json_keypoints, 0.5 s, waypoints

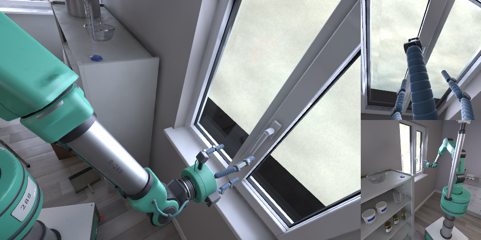R 903 -93 1334, 94 35 0, -17 44 -88, 128. Camera 563 -367 1803, 26 69 -68, 97 -19 18
{"arm": {"points": [790.6, -135.3, 1334.1, 915.4, -125.3, 1398.9, 890.3, -60.5, 1268.4]}}

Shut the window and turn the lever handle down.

{"arm": {"points": [789.6, -136.3, 1333.9, 914.3, -126.0, 1398.8, 889.1, -61.1, 1268.2]}}
